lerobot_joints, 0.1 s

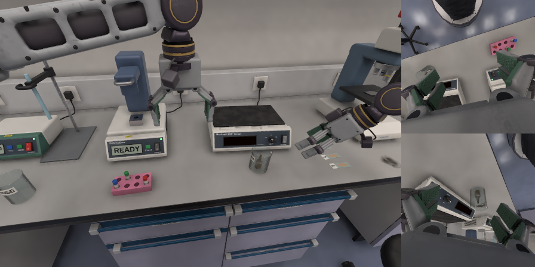R joints -6 74 22 113 100 -79 -17, 519 -409 133, 37 46 -81, -62 77 15, 112. L joints 116 19 -90 88 114 -98 71, 507 -27 267, 0 0 -100, 0 100 0, 112. Torso joints 255. Camera 112 -15 506, 80 -11 -59, -14 -99 0
{"right_j1.pos": -6.4, "right_j2.pos": 74.0, "right_j3.pos": 21.9, "right_j4.pos": 113.5, "right_j5.pos": 99.8, "right_j6.pos": -79.3, "right_j7.pos": -16.9, "right_grip.pos": 100, "left_j1.pos": 115.9, "left_j2.pos": 18.7, "left_j3.pos": -90.4, "left_j4.pos": 88.4, "left_j5.pos": 114.4, "left_j6.pos": -98.2, "left_j7.pos": 71.5, "left_grip.pos": 100, "t1.pos": 254.6}

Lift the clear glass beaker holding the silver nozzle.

{"right_j1.pos": -7.8, "right_j2.pos": 67.5, "right_j3.pos": 22.1, "right_j4.pos": 113.3, "right_j5.pos": 100.3, "right_j6.pos": -76.8, "right_j7.pos": -27.5, "right_grip.pos": 100, "left_j1.pos": 115.9, "left_j2.pos": 18.7, "left_j3.pos": -90.5, "left_j4.pos": 88.4, "left_j5.pos": 114.4, "left_j6.pos": -98.2, "left_j7.pos": 71.5, "left_grip.pos": 100, "t1.pos": 254.9}
